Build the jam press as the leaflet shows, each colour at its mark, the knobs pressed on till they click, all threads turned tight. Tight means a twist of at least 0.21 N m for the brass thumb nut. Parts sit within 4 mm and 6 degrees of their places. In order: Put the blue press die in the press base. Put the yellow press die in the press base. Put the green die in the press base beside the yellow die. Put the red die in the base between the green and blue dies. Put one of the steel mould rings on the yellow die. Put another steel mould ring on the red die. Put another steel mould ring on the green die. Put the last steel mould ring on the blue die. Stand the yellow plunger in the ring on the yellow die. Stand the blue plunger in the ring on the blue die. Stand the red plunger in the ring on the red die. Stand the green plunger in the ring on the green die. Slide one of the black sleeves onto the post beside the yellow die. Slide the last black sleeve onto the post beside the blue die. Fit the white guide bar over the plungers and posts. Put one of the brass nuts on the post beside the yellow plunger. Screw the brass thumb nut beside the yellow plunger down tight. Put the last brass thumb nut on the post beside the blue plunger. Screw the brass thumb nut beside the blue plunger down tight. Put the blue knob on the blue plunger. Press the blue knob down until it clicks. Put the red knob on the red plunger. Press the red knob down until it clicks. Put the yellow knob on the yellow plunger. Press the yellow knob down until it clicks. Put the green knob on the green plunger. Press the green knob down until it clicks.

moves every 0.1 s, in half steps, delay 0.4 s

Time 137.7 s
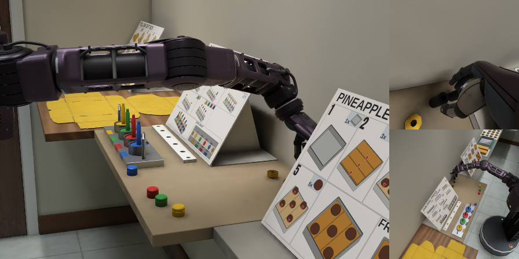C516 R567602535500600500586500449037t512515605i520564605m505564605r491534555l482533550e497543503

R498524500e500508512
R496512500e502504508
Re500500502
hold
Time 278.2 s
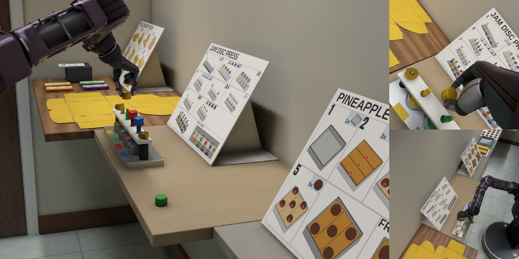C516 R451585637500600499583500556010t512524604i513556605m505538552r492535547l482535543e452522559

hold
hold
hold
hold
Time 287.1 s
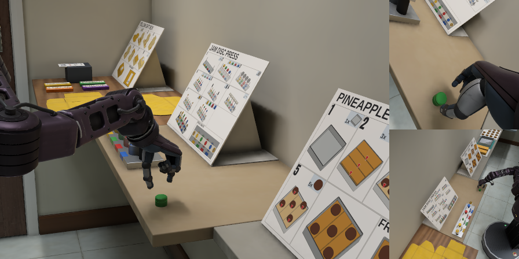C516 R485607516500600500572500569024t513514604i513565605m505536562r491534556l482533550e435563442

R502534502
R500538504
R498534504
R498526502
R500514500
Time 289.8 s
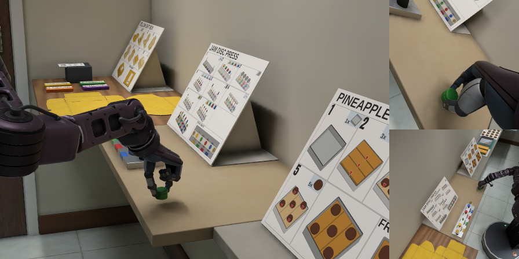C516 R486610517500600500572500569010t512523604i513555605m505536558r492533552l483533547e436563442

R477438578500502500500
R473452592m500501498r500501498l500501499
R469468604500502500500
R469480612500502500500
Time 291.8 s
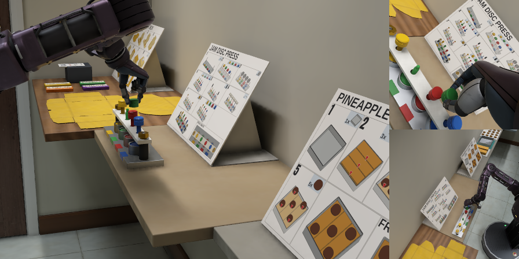C516 R460583606500600499577500564011t512523604i513555605m505538553r492536547l482535542e469521528

R492520520
R498510506
hold
R498498500
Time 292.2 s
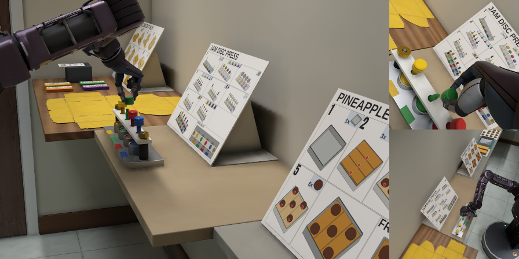C516 R455586623500600499578501563011t512523604i513555605m505538553r492536547l482535542e462523546

hold
hold
hold
R496498498
hold
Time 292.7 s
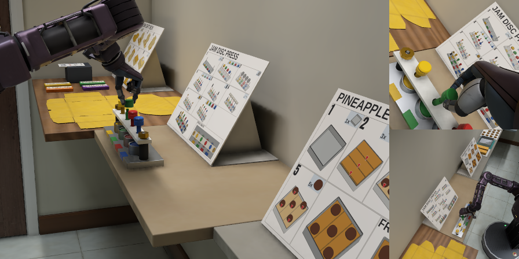C516 R455588624500600499577501563011t512523604i513555605m505538553r492536547l482535542e461525549

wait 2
R496502500
R494506500
R494508500
R496510500
R498512500
R498512500
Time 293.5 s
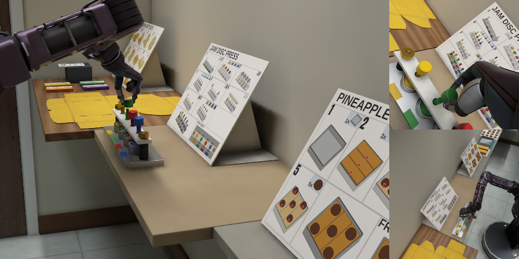C516 R455588624500600499577500563011t512523604i513555605m505538553r492536547l482535542e461525549

R498508500
hold
hold
hold
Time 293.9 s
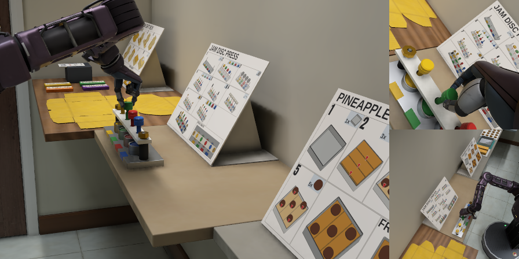C516 R455590624500600499577500563011t512523604i513555605m505538553r492536547l482535542e461526549

Rt501513497i502487496
R496496500t500499500i500499500
Rt500498500i500502500
R496494500t500497500i500504500
R496486498t500492500i500509500m500499502r500500501l500500501
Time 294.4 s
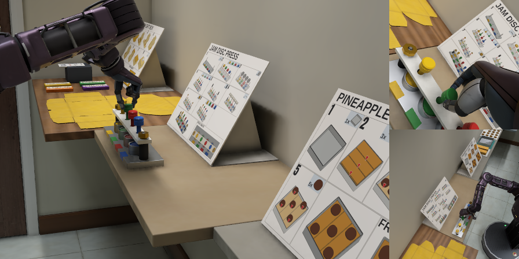C516 R455592624500600499577501563011t512523604i513555605m505538553r492536547l482535542e461527549

R492476496t501492500i500509500m500499505r500497503l501498504
R486474488t501495500i500505500r500498505l500499503
R478480482m500500505r500499503l500499505
R476490480m500500505r500500502l500499503e496480492
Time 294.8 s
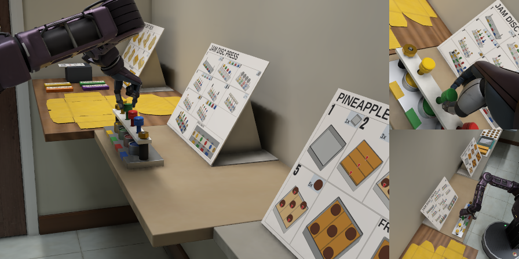C516 R454591624500600499577501563015t512520604i513557605m505538553r492536547l482535542e461526549

R476500482t500501500r500501503l501499503e492476496
R484510488e492484502
R492518494r500500503e494494506
R496524500m500500501l500500501
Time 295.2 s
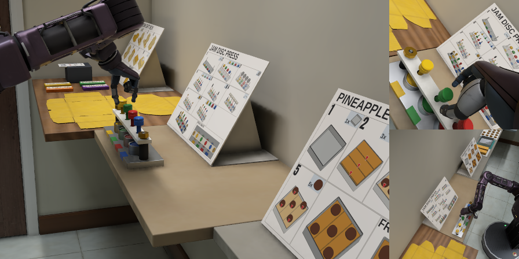C516 R453587622500600500577500563026t513513604i513565605m505537558r492534551l482534546e461524548

R498526500
R498526500
hold
R500522498496500502500
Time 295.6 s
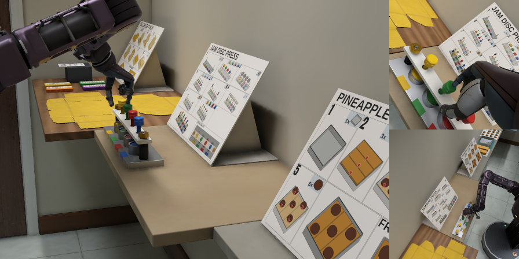C516 R450588620500600500577500563025t513514604i513565605m505537562r492534554l482533549e460521548

hold
hold
R500514500
R500506500
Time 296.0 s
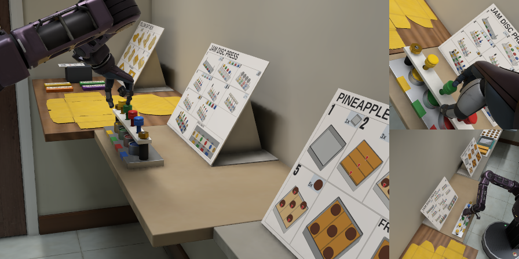C516 R450589620501600502577498563025t513514604i512565605m505537562r492534555l482533550e460521548

R500496500
R498484500i501501501
R498472500
R496462500
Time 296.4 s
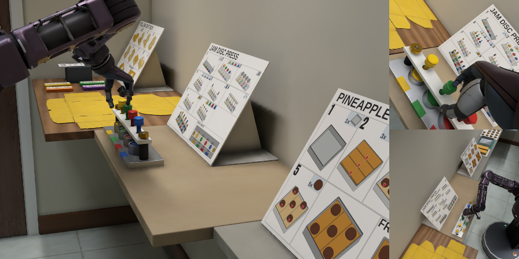C516 R450589620502600502577497563025t513514604i512565605m505537562r492534555l482533550e460521548

R494448498i500499500e492470490
R488438496e486460488
R468438490e474444490
R444446482e466442494
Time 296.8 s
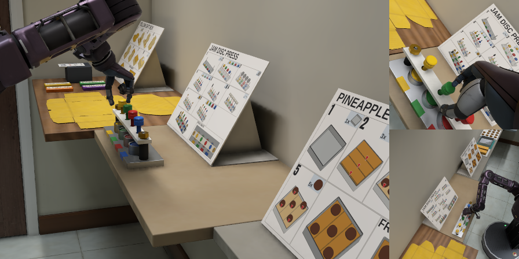C516 R450587620500600500577500563025t513514604i513566606m505537562r492534555l482533550e460520547

R420460475e454436500
R410472471e446440506
R412484471e446446508
R422492473e452458510
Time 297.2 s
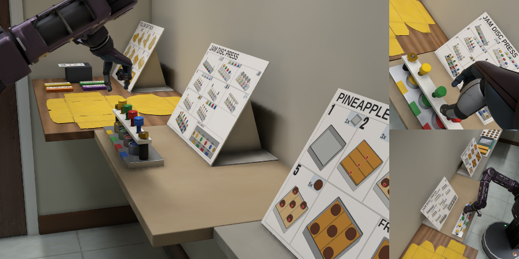C516 R448576619500600500577500563025t513514604i513565606m505537563r492534555l482533550e457512545

R442498479e462470508
R462500488e470478506
R480500494
hold
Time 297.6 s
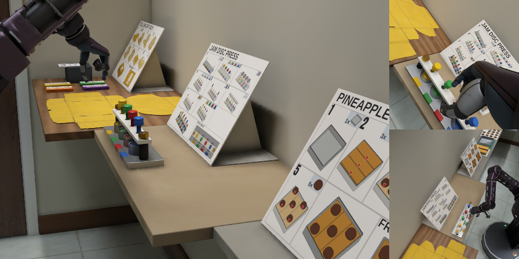C516 R432570614501600500577499563025t513514604i513565606m505537563r492534555l482533550e448501545

hold
hold
hold
hold
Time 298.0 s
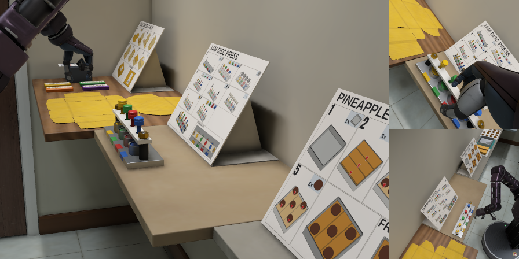C516 R424570611500600500578500563025t513514604i513565606m505537563r492534555l482533550e441496547

hold
hold
hold
hold
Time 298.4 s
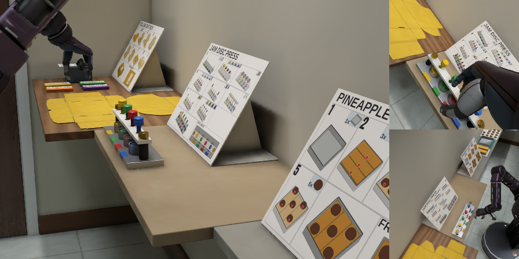C516 R424570611500600500577500563025t513514604i513565606m505537563r492534555l482533550e441496546

hold
hold
hold
hold
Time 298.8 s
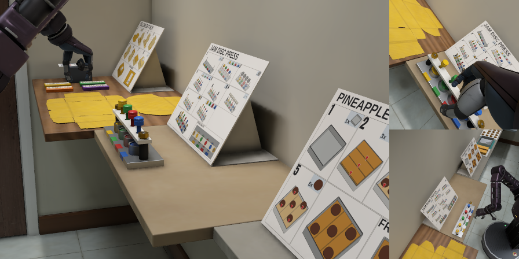C516 R424570611500600500577500563025t513514604i513565606m505537563r492534555l482533550e441496546

done
